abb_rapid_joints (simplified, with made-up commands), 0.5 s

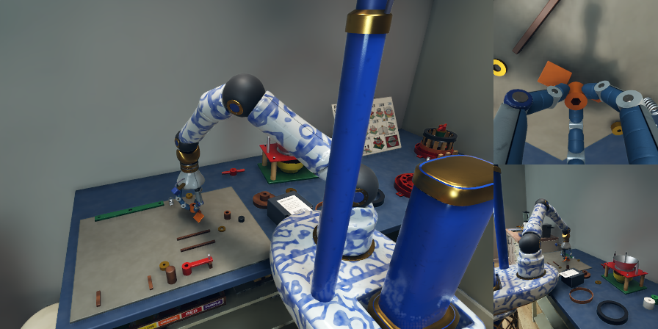R joints -60 47 -31 93 30 48 0, 460 316 63, 1 0 -100, 96 28 1, 16, tips 0 -16 145, 14 8 145, -14 9 146. Torso joints 590. Base. Camera -413 479 686, 82 -34 -47, -39 -92 0
MoveAbsJ [-59.8,47.3,-30.9,92.9,30.3,47.9,0.4], v10, fine, tool0;
g_MoveTo 16.4;
Set_thumb [0.0,-15.9,145.1];
Set_index [13.9,8.3,145.3];
Set_middle [-14.0,8.7,145.5];
Set_torso [590.5];
Set_base [0.0,0.0,0.0];

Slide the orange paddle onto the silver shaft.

MoveAbsJ [-51.8,38.6,-32.6,97.1,25.0,51.3,-18.7], v300, fine, tool0;
g_MoveTo 26.7;
Set_thumb [0.0,13.6,125.1];
Set_index [-22.3,-12.6,112.2];
Set_middle [22.2,-12.4,112.4];
Set_base [0.0,0.2,0.0];
